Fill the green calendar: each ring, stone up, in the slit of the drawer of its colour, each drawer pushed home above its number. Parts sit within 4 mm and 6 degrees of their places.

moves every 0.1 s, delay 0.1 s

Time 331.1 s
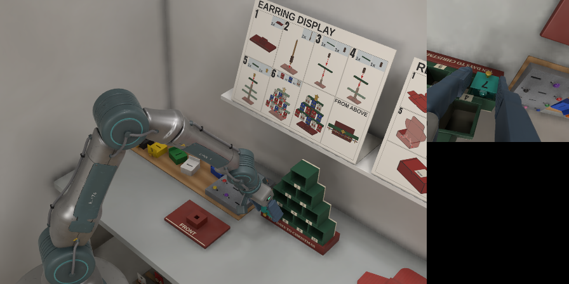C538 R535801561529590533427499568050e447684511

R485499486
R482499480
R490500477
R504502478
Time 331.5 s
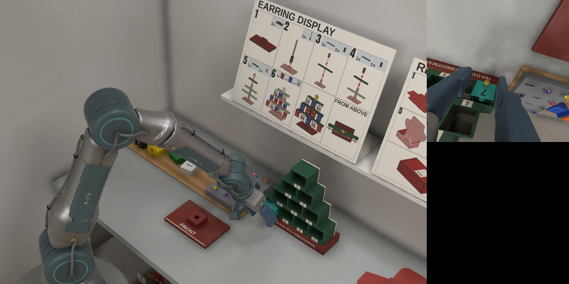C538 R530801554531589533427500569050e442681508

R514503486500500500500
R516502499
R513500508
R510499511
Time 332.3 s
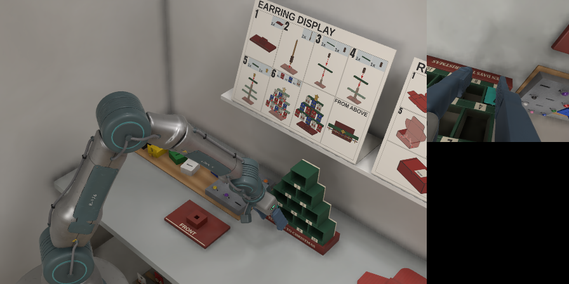C538 R539802555531589533427500568050e449685509

R500498502
hold
hold
hold
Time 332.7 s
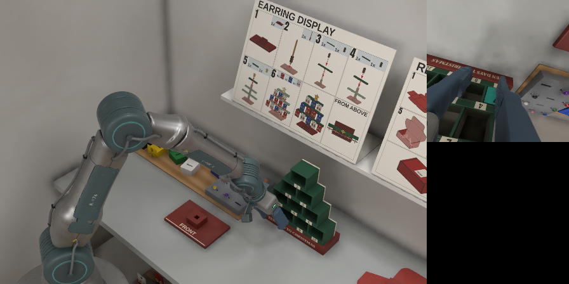C538 R539802555531589533427500569050e449685510

R490494492500500499482
R482489487
R479485501
R484486525
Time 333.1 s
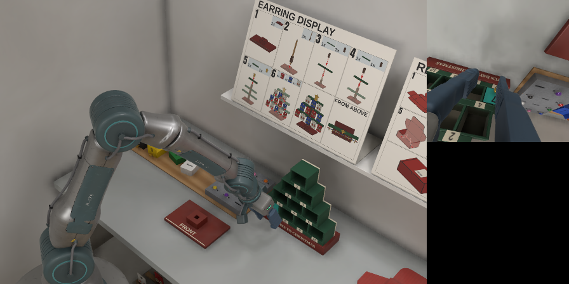C538 R535800552532589533427500569032e446683508

R494490547500500500500
R501494556
R504496559
R500499500500500500500
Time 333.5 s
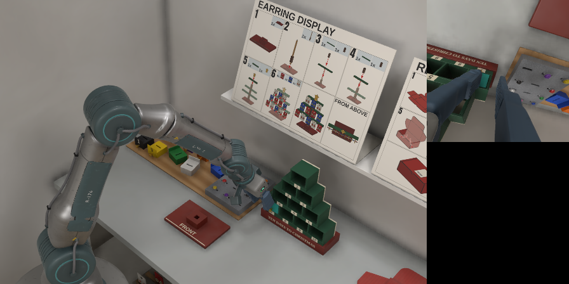C538 R532796566532589532428501569032e443682512

hold
hold
hold
hold
R487498498
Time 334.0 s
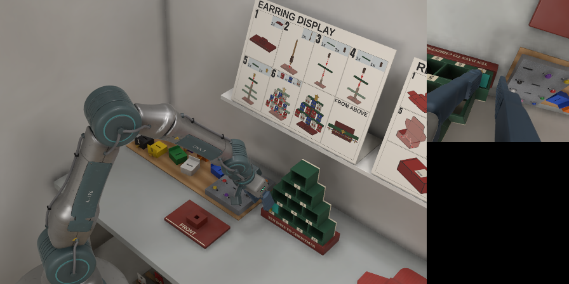C538 R533797566532589532428501570032e443682512

R474497498
R464495509501499500500
R466494525
R483496539500499500500
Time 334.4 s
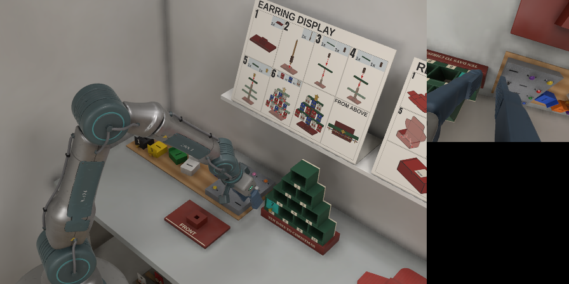C538 R521795570532589534428500569032e435680511

R503498544500499500500
R523499544501499500500
R532499539
R534501534501499499500
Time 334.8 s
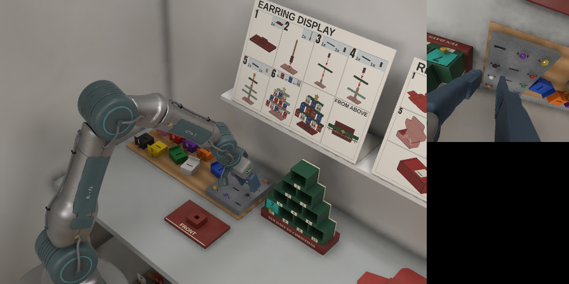C538 R525795586532589534427500568032e440682518

R530504530
R524506524
R518507519
R512506512
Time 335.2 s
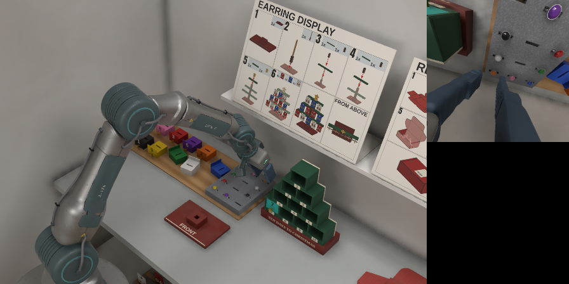C538 R537798597532589534427500568032e450690526

R508504508
R504502503
hold
hold
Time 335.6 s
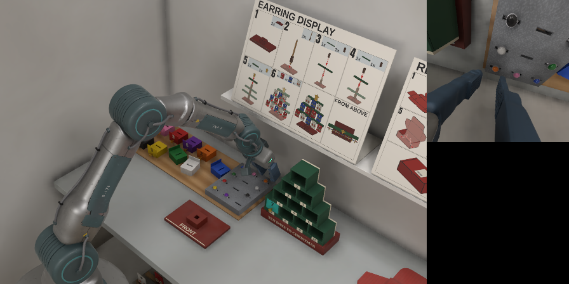C538 R540800600532588534426500568032e454693530

hold
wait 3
R501506502
R502512503500500501500
R502513502
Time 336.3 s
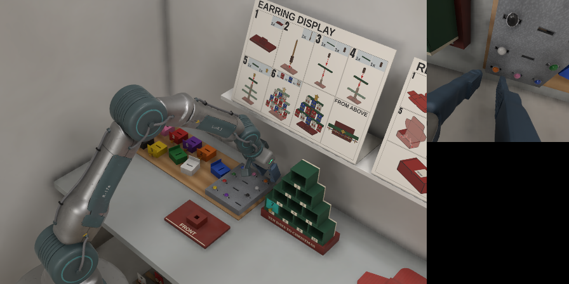C538 R541801601532588534426500568032e455693530

R502508500
R502503497498502498500
R503500495496503496500
R503497495495504494500
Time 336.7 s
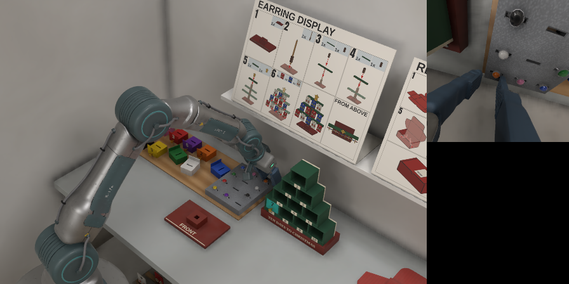C538 R542805601533589532428502569032e457695532

R504496495495504494500
R506496494
R507494493500500499500
R506495492
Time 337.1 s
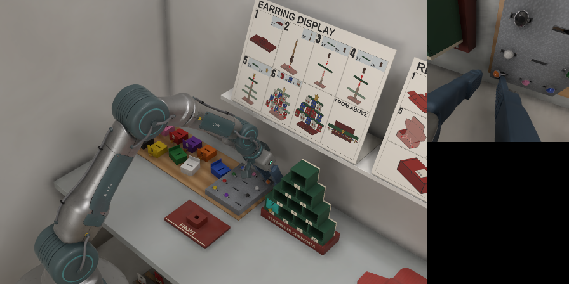C538 R544804599540588526431510572032e455695533

R503498495
R500498499501499501500
R498498501501499502500
R494497503503498503500
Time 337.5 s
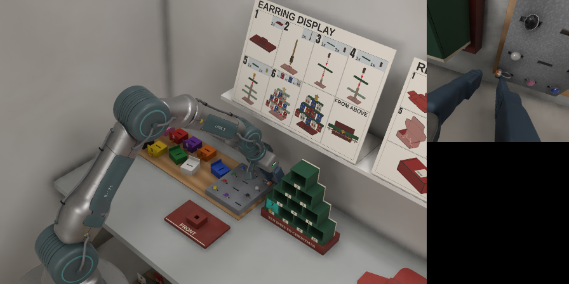C538 R545803597538588528430508571032e456695531

R490497506505496505500
R488497506506496505500
R488497504505496505500
R490501502504496505500
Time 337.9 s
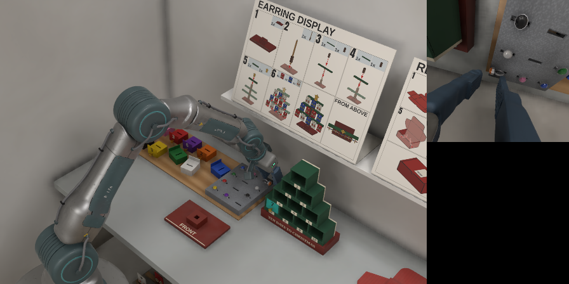C538 R542803599531588535427499568032e456694530

R495503500504497505500
R498505499503498503500
R499504498
R499503499
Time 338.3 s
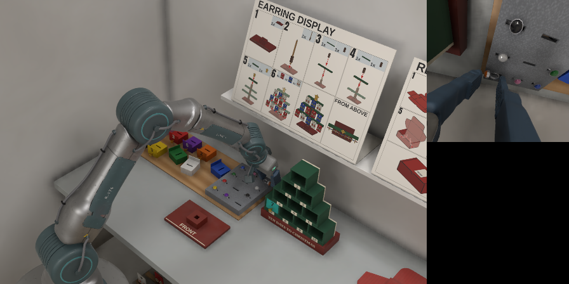C538 R540804599525588540424492565032e458695529

R499501500
hold
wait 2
R499499500500500500493
hold
